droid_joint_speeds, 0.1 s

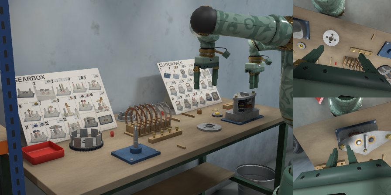R joints 82 38 -88 120 113 -110 119, 380 -127 160, -1 0 -100, 2 100 0, 28. L joints 115 63 -114 127 120 -95 90, 379 274 218, 1 0 -100, 0 100 0, 110. Torso joints 358. Base. Camera -457 1378 466, 72 -66 -22, -67 -74 0

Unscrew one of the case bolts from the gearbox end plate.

[-0.12, -0.01, -0.02, -0.06, -0.16, 0.06, -0.07, 0.77, 0.00, 0.00, 0.00, 0.00, 0.00, 0.00, 0.00, 0.00, 0.000, 0.000, 0.000, 0.00]
